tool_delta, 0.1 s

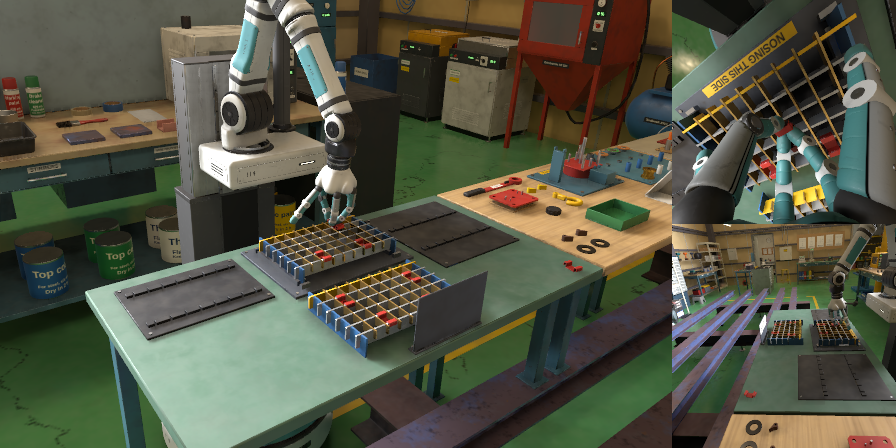R 8 609 1382, -8 99 8, 64 11 -76, 8, tips 0 -13 147, 98 -32 141, 7 9 147, -7 9 147, -101 -33 139. Base. Camera 703, 1 41 91, 100 -3 0

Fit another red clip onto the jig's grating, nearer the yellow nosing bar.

R547485508502502505492t500505497i500500500m498497498r503495497l499500500
